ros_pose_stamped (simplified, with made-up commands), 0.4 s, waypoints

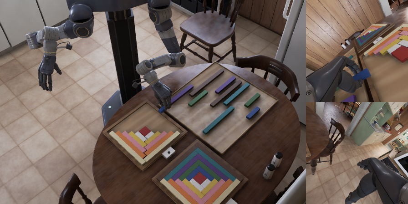R 332 -400 264, 0 0 -100, 88 -48 0, 96, tips 15 -12 123, 21 106 124, 4 106 125, -13 107 122, -28 104 102. L 477 133 70, 21 14 -97, -83 -50 -25, 18, tips 15 -30 124, 24 -63 126, 6 -64 125, -10 -43 56, -22 -42 51. Base. Camera 1575 -98 1434, -64 10 -76, 21 98 -5
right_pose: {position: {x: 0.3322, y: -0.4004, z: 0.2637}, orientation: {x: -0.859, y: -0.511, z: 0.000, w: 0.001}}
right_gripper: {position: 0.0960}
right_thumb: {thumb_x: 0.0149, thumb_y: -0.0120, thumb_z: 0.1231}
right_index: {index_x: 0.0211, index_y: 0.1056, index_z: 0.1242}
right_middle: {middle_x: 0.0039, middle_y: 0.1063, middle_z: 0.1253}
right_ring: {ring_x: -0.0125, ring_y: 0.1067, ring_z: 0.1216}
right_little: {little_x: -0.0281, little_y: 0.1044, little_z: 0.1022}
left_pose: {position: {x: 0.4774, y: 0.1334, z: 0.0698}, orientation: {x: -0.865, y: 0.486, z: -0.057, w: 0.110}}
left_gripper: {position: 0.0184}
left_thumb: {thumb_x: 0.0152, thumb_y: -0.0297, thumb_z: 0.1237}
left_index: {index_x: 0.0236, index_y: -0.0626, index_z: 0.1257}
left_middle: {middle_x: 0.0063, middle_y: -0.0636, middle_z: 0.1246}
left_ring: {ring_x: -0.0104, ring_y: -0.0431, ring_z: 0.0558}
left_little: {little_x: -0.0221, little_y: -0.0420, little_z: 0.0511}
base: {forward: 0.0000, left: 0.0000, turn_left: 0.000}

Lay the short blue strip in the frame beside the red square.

right_pose: {position: {x: 0.3319, y: -0.4009, z: 0.2636}, orientation: {x: -0.859, y: -0.511, z: 0.000, w: 0.001}}
left_pose: {position: {x: 0.5211, y: 0.0154, z: 0.0692}, orientation: {x: -0.858, y: 0.486, z: -0.080, w: 0.143}}
left_gripper: {position: 0.0037}
left_thumb: {thumb_x: 0.0177, thumb_y: -0.0477, thumb_z: 0.1177}
left_index: {index_x: 0.0219, index_y: -0.0515, index_z: 0.1223}
left_middle: {middle_x: 0.0055, middle_y: -0.0560, middle_z: 0.1212}
left_ring: {ring_x: -0.0106, ring_y: -0.0434, ring_z: 0.0555}
left_little: {little_x: -0.0214, little_y: -0.0411, little_z: 0.0508}
base: {forward: 0.0000, left: -0.0002, turn_left: 0.000}
